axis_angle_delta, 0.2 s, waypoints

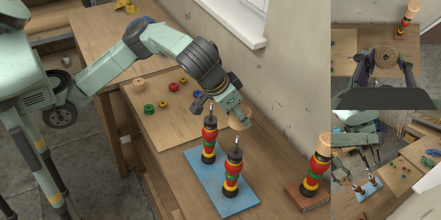R 632 -418 364, 50 -4 -87, -8 -100 0, 54. Base. Camera 217 -881 953, 30 67 -68, 89 -46 -6

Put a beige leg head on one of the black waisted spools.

position: -0.2 -0.5 0.0; rotation: -0.84 -0.22 -0.49 0.4; gripper: 4.6
base: 0.0 0.0 0.0
